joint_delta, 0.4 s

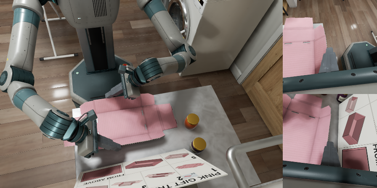R joints 69 16 -49 68 -101 78 -52, 790 1 55, 18 63 -75, 98 -5 19, 0. L joints 57 26 -46 104 -87 91 -22, 551 8 52, -17 -63 -76, -98 5 19, 0. Torso joints 545. Base. Camera 1028 -6 804, -51 18 -84, 24 97 6

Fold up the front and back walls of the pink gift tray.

R473539502641498522596500 L546468497383503515436500 B500500500
